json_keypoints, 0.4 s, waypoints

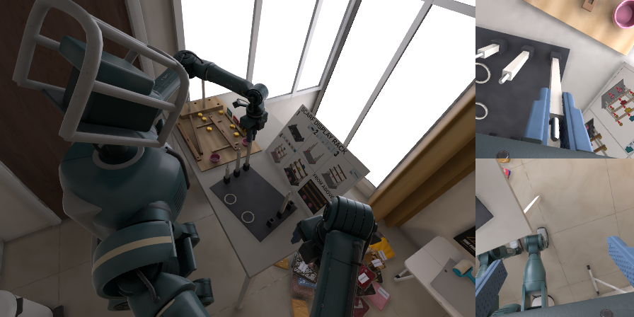R 379 -300 328, -1 -2 -100, 1 -100 2, 110. L 461 238 208, 0 -1 -100, 92 39 -1, 11. Base. Camera 129 -400 869, 27 61 -74, 94 -33 8
{"right": {"points": [380.2, -297.5, 447.7, 378.6, -234.7, 326.5, 379.9, -364.7, 328.9]}, "left": {"points": [461.0, 239.0, 327.6, 475.3, 243.9, 207.6, 446.4, 231.7, 207.7]}, "base": [0.0, 0.0, 0.000]}

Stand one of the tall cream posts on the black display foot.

{"right": {"points": [380.1, -297.6, 447.7, 378.5, -234.8, 326.5, 379.8, -364.8, 328.9]}, "left": {"points": [460.6, 238.1, 318.5, 469.9, 240.8, 198.4, 451.2, 232.9, 198.5]}}
